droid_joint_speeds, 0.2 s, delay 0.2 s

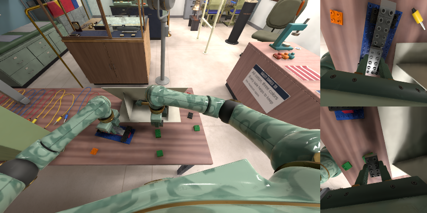R joints 56 22 -70 102 98 -124 40, 409 -68 107, 0 0 -100, 96 -29 0, 30. L joints 45 30 -57 96 89 -119 -26, 443 166 61, 0 0 -100, 89 -45 -1, 30. Torso joints 383. Base. Camera 124 -17 613, 60 -14 -79, -23 -97 0

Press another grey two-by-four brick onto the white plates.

[0.02, -0.06, -0.03, -0.09, -0.01, 0.01, 0.16, 0.99, 0.00, 0.00, 0.00, -0.01, 0.00, 0.01, -0.01, 0.81, 0.000, 0.000, 0.000, 0.00]
